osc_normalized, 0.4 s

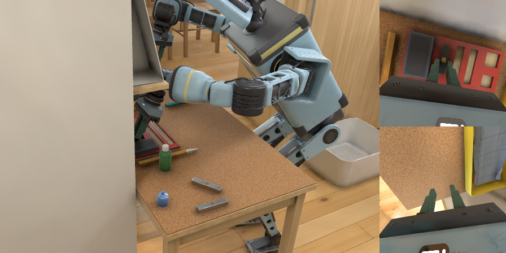R 517 -181 129, 21 -2 -98, 95 24 20, 35. L 656 248 37, 42 9 -90, 23 -97 1, 17. Base. Camera 845 1503 796, -25 -83 -50, -96 26 4

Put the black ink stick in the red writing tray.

[0.000, 0.000, 0.000, 0.000, 0.000, 0.000, 0.37, -0.002, -0.015, -0.001, 0.000, 0.000, 0.000, 0.77, 0.000, 0.000, 0.000]
